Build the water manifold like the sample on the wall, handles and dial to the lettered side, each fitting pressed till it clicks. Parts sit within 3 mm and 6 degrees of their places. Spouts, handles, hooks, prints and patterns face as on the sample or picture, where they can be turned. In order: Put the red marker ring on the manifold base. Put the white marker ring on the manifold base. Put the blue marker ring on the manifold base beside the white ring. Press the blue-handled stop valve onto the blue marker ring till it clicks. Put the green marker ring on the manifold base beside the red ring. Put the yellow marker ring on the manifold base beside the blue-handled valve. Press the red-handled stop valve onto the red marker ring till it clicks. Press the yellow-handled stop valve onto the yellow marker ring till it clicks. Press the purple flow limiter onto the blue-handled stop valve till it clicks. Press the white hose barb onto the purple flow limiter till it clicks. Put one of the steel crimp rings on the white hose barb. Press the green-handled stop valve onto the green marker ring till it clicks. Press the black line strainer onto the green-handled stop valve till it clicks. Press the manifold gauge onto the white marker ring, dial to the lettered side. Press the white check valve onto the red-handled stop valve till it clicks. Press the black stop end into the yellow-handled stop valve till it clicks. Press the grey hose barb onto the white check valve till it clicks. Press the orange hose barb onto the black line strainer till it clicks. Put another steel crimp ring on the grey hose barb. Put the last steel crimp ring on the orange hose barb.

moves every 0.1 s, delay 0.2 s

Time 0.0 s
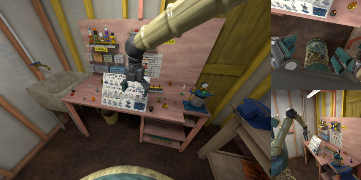C537 R498577350499600501594501465112e576467274 E521536

hold
R500498500
R500494500e500494500
R500489500e500488501
R499484500e500483501
R499480500e500480500
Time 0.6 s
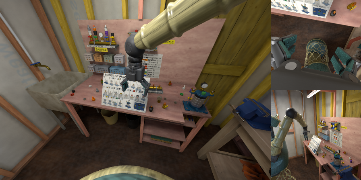C537 R498576350499600501594501465112e576468274 E521536

R500475500e500478498
R500475499e500478497
R500478499e500480499
R500480500e500480500
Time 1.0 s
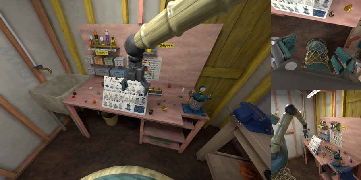C537 R498575350499600501594501465112e576468273 E521536

R500480501e500480500
R500479500e500480500
R500480500e500480500
R499480500e500480500
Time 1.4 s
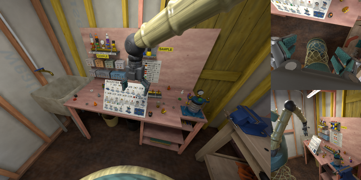C537 R498575350499600501594501465112e576468273 E521536

R499481500e500481501
R500481500e500480500
R500480500e500480500
R500480500e500480500
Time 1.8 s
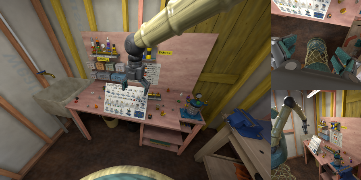C537 R498575350499600501594501465112e576468273 E521536

R500481500e500480500
R500481500e500480500
R500479500e500480500
R500480500e500480500
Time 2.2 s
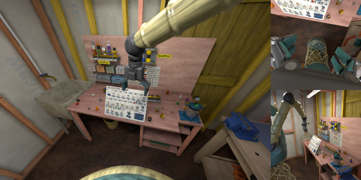C537 R498575350499600501594501465112e576468273 E521536

R499481499e500480500
R499483499e499481501
R500487500e499482503
R500493500e500490503
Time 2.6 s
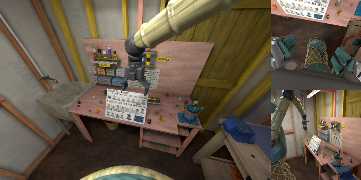C536 R498575350499600501594501465112e576468273 E521536

Re500497501
R500500500
hold
hold
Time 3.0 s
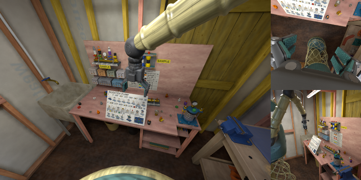C537 R498577350499600501594501465112e576467274 E521536

B500500503
B500500514
B500500530
R498500501 B500500545
R497500501 B500500556
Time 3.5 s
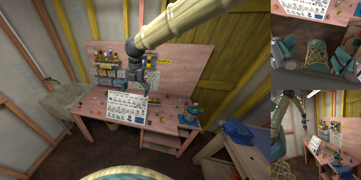C536 R498577350499600501594501465112e576467274 E521536

B500500564
B500500567
B500500566
B500500560
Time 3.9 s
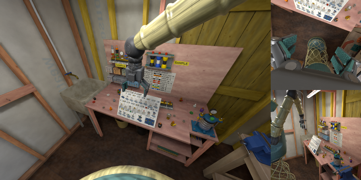C537 R498577350499600501594501465112e576467274 E521536

B500500551
B500500538
B500500522
B502500509
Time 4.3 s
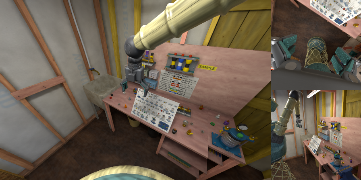C537 R498577350500600501594501465112e576467274 E521536

R502500499 B508500511
B519500523
B530501537
R499502506 B539502549
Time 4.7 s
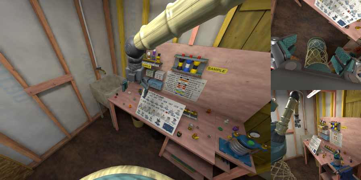C536 R498577350500600501594501465112e576467276 E521536

R498501504 B546502558
B552503565
B556504571
R499501501 B558504572
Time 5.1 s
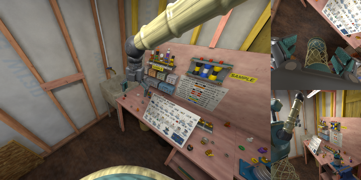C537 R498577350499600501594501465112e576467274 E521536

B557504569
B553503566
B548503558
B541502550
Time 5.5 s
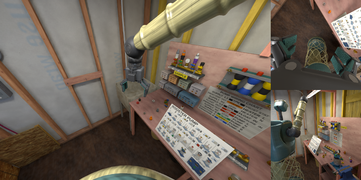C537 R498577350499600501594501465112e575467273 E521536

B531501538
B521501526
R500498497 B510501513
R501498497
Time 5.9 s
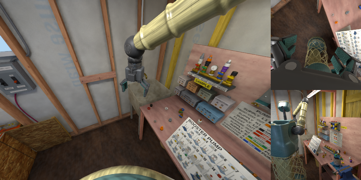C537 R498577350500600500594501465112e575467273 E521536

hold
hold
hold
hold
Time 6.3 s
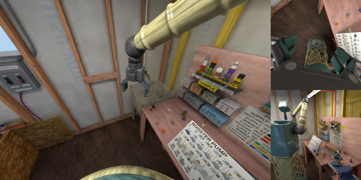C536 R498577350500600501594501465112e576467274 E521536

hold
R499499498
hold
hold
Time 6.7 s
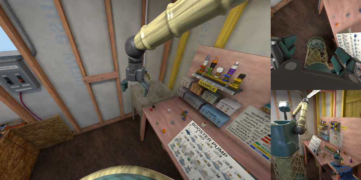C537 R498577350499600501594501465112e576467274 E521536

hold
E488500
E464500
E432499
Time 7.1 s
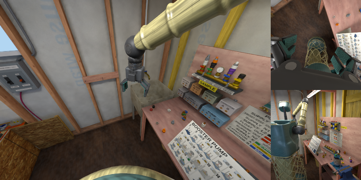C537 R498577350499600501594501465112e576467274 E521536

E400499
E375498
E358498
E353498
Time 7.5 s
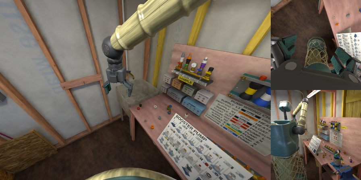C536 R476577348499600501599501483112e566467287 E510536

E359499
E377499
E404499
E439499
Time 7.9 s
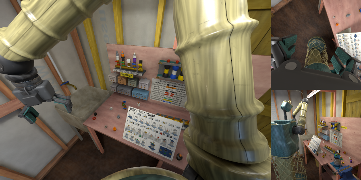C536 R411577312499600500591501542112e520468314 E475536

hold
hold
hold
hold
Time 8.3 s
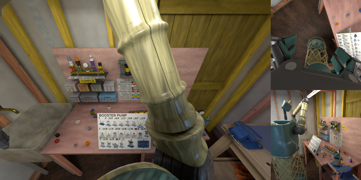C536 R384577270499600500566501575112e483468315 E452535

hold
hold
R497504504500500500460
R492510509500500500460
R486521517500500500460
